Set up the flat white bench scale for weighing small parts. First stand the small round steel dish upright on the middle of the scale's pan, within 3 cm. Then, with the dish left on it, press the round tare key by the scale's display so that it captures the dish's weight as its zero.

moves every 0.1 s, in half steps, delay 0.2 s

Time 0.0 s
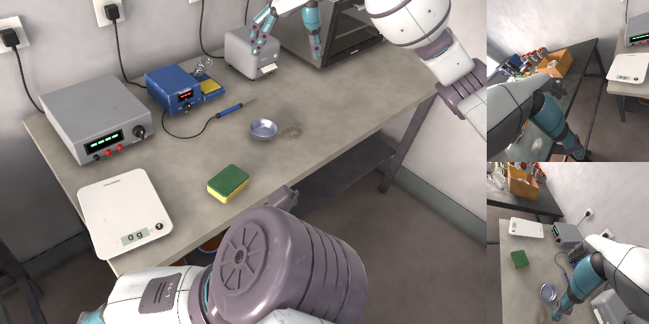C545 R530603442499600500400499510119t521486652i530630654m506630655e643620435 L483614289500600500599500490119t522514652i530370654m506370654e510577171

hold
R499510502t500503501i500497501m500496500
R495526504t500504501i500495501m500495500
R490552510t500505501m500495500
R484578516t500504501i500495500m500495500
R480598520t500504501i500499500m500499500
R480604520t500511502i500494501m500497500
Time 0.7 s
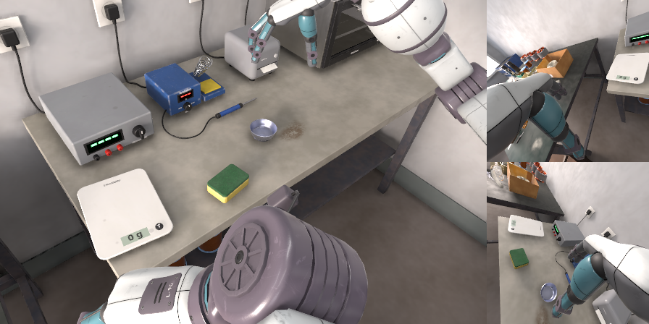C545 R528612444500600500400500510111t521492653i530623655m506624654e644625434 L483614288500600500599500490119t522514652i530370654m506370654e510577170

R480606520t500501500i500501500m500499500
R482606519t500504501i500496501m500497500
R484606516t500496499i500501499m500499500e519534487
R486604512t500501500i500499500m500499500e519532487
R490594510t500507501i500497501m500497501e515532486
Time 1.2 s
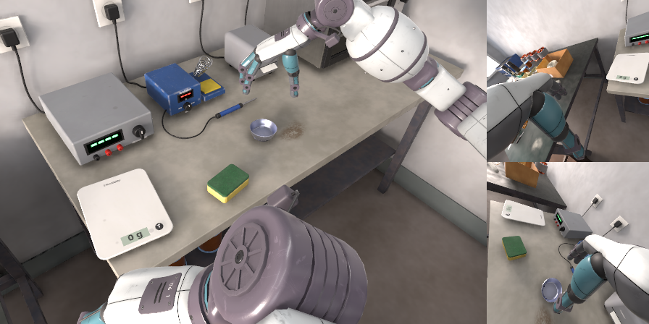C545 R523639449500600500400500510102t521497655i530619655m506621654e648635431 L483614288500600499599500490119t522514652i530370654m506370654e510577171

R495578507500500500500t500498499i500501500m500501500
R499558502i500502499m500501500
R500538500
R501522498
R500508500
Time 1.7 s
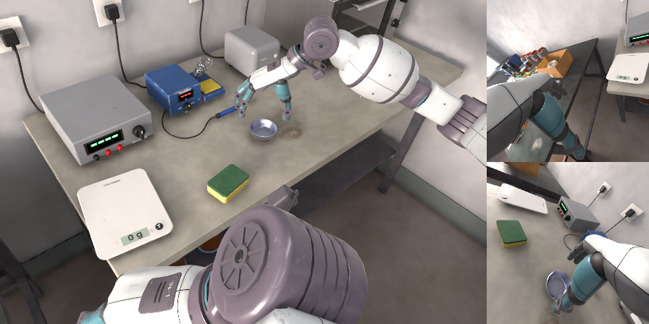C545 R522657451500600500401500510105t521495653i530621655m506621655e651642428 L483614288500600499599500490119t522514652i530370654m506370654e510577170

hold
hold
hold
R499514502
R499532504
R499550504
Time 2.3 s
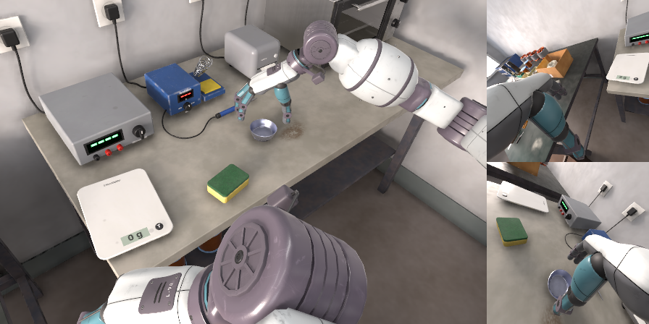C545 R522658451500600500400500510106t521495653i530621654m506621655e651642427 L483614288500600500599500490119t522514652i530370654m506370654e510577170

R499554504t500502500i500498500m500499500
R499546502t500505500i500494500m500495500
R500530500t500505500
R500514500t500501500i500499500m500501500
Rt500504501i500497501m500499500
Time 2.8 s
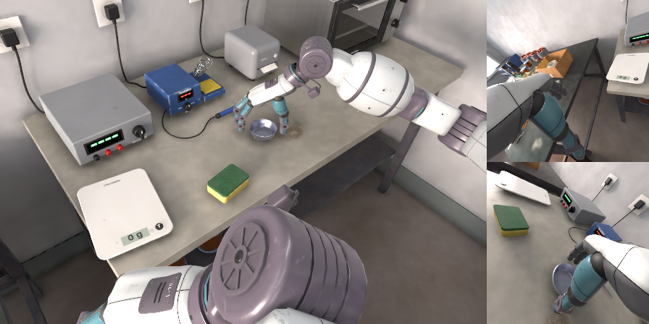C545 R521670451500600500401500510097t522499653i530616654m506617655e653646426 L483614288500600499599500490119t522514652i530370654m506370654e510577170

Rt500501500i500499500
Rt500502500i500498500m500499500
Rt500505500i500497500m500499500
Rt500501500i500499500m500497500
Rt500503500i500496500m500494500
Rt500505500i500493500m500491500
Rt500509500i500491500m500490500
Rt500503500i500496500m500495500
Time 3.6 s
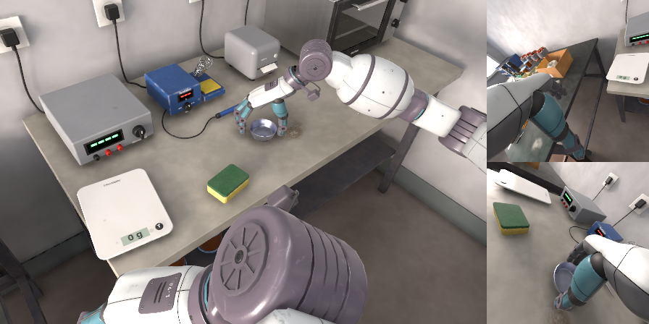C545 R521670451500600500401500510087t522504654i530611655m506613655e653647425 L483614288500600499599500490119t522514652i530370654m506370654e510577170

Rt500502500i500497500m500496500
Rt500502500
hold
Rt500503500
Ri500498500m500498500
R500498500t500506500i500495500m500497500
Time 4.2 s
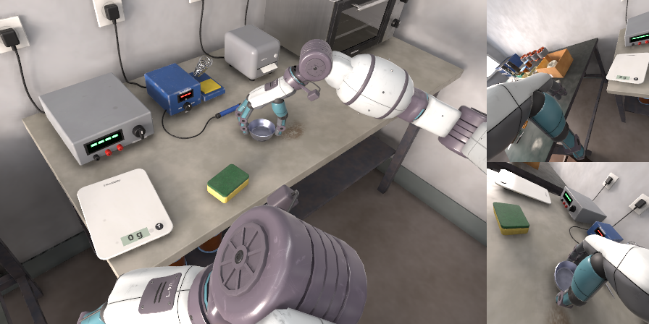C545 R521670451500600500401500510071t522512654i530604655m506604655e653647425 L483614288500600499599500490119t522514652i530370654m506370654e510577170

R500492500t500508499i500493499m500496499
R500480500t500506499i500495499
R500462500i500495500m500496500
R500446500t500503500i500497500m500498500
R500446500t500502500
R500456500t500501500i500498500m500499500
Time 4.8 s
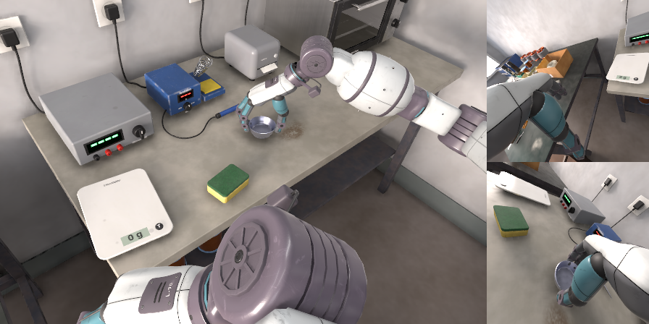C545 R522665452500600500401500510067t522514653i530601655m506601655e652644426 L483614288500600499599500490119t522514652i530370654m506370654e510577170

R500476500i500499500
Rt500501500
hold
Rt500501500
Ri500499500
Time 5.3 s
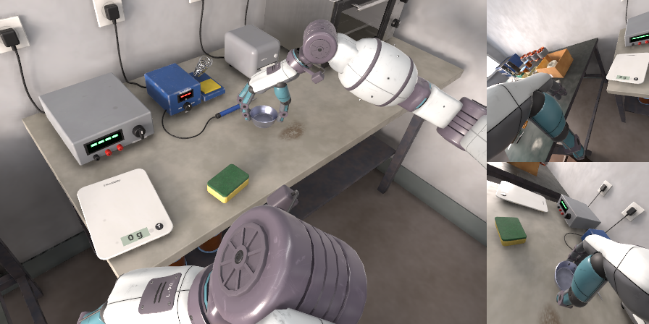C545 R522658451500600500400500510068t521512653i530601655m506601655e651642428 L483614288500600499599500490119t522514652i530370654m506370654e510577170

R492494494t500501500
R482482484500498500500
R462472468500496500500
R440468450500494500500t500501500
R422472434500494500500
R414478428502494501500e451388534
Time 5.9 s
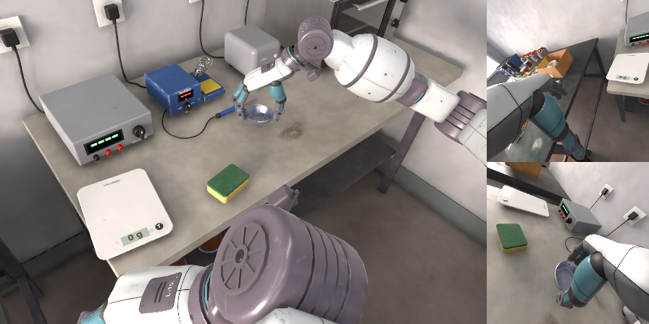C545 R514653445500600500400500508068t521512653i530601655m506600655e646635431 L483614289500600499599500490119t522514652i530370654m506370654e510577171

R418488432500494500500e455378529
R433496442499494502500e456382520
R443498452
R447500457498496503500
R445498456e443348494
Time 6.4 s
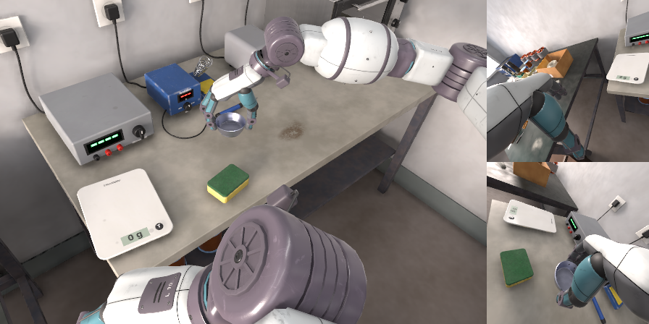C545 R496650430501600500400501503069t521512653i530601655m506600655e634603437 L483614288500600499599500490119t522514652i530370654m506370654e510577170

R442500454499496502500e434370485
R437502447500496503500
R424500441500494503500
R416500432499494502500
R409500425499494502500
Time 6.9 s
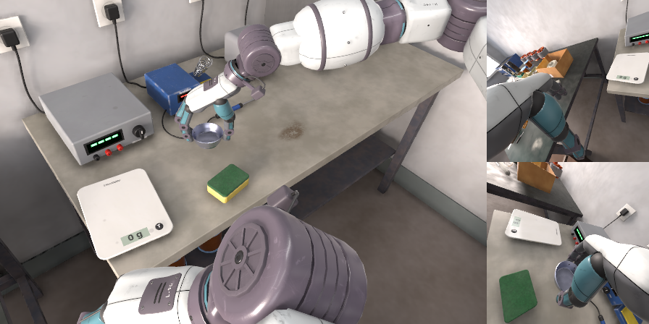C545 R480650417501600501400501499069t521512653i530601655m506600655e616570433 L483614289500600499599500490119t522514652i530370654m506370654e509577171

R407500424499494502500
R409500425499494502500
R410500426500494503500
R410502426500494503500
R410506426500494503500
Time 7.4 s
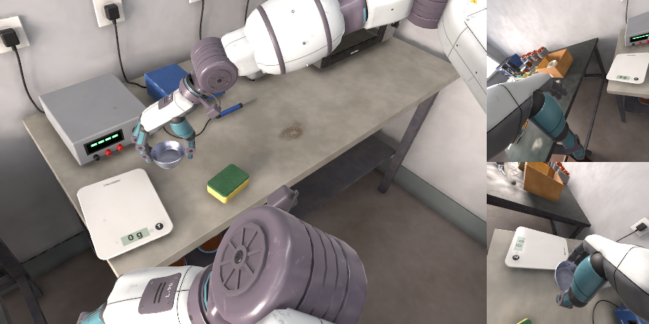C545 R457650398501600500400501494069t521512653i530601655m506600655e588557421 L483614288500600499599500490119t522514652i530370654m506370654e509577171

R414518431499494502500
R425532439499494502500
R445546456499494502500
R465554473500494503500
R484554488499494504500
